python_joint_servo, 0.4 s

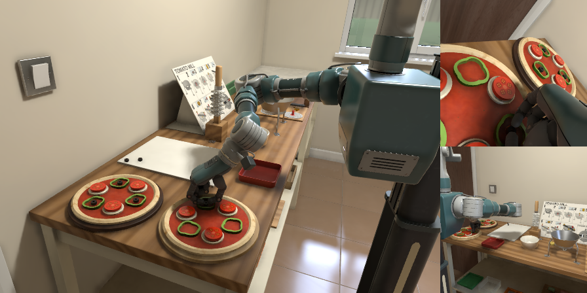R joints 78 25 -99 124 -145 80 -94, 427 77 22, 1 1 -100, 94 34 1, 3, tips 18 33 106, 18 57 108, 6 45 63, -10 43 56, -22 42 50. Torso joints 680. Base. Camera 257 728 507, 19 -89 -42, -97 -22 4
arm.servo_j([1.356, 0.429, -1.720, 2.156, -2.524, 1.403, -1.644])
arm.gripper.move(0.003)
arm.move_thumb(0.018, 0.033, 0.106)
arm.move_index(0.018, 0.057, 0.108)
arm.move_middle(0.006, 0.045, 0.063)
arm.move_ring(-0.010, 0.043, 0.056)
arm.move_little(-0.022, 0.042, 0.050)
torso.move(0.680)
base.move(0.000, 0.000, 0.000)

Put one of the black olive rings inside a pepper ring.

arm.servo_j([1.358, 0.430, -1.718, 2.157, -2.520, 1.404, -1.646])
arm.gripper.move(0.004)
arm.move_thumb(0.018, 0.032, 0.107)
arm.move_index(0.018, 0.059, 0.108)
arm.move_little(-0.021, 0.042, 0.050)
